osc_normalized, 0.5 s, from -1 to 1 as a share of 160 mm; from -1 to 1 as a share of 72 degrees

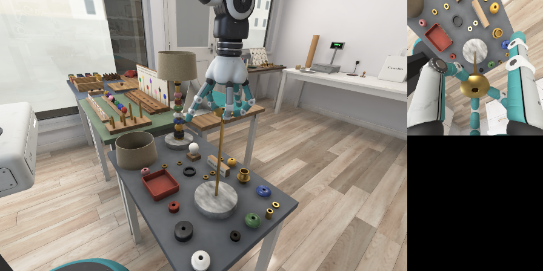R 590 -142 333, 0 0 -100, 5 -100 0, 46, tips 0 -31 132, 97 -32 142, 18 25 133, -18 25 133, -94 -30 144. Base. Camera 257 -503 528, 52 71 -48, 81 -58 4

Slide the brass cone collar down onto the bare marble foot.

[-0.002, -0.002, -0.088, 0.000, 0.000, 0.000, 0.61, 0.000, -0.006, 0.004, 0.000, 0.000, 0.000, 0.000, 0.000, 0.000, 0.000, 0.000, 0.000, 0.000, 0.000, 0.000, 0.000, 0.000, 0.000]
